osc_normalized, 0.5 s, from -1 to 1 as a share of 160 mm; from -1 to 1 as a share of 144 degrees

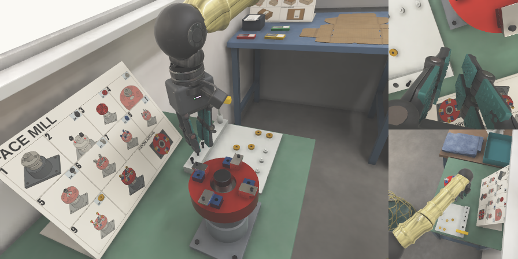R 816 35 169, 0 0 -100, 71 71 0, 20. Base. Camera 658 434 522, 30 -73 -61, -95 -28 -14

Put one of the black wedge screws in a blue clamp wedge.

[0.244, -0.206, -0.496, 0.000, 0.000, -0.161, 0.65, 0.000, 0.000, 0.000]
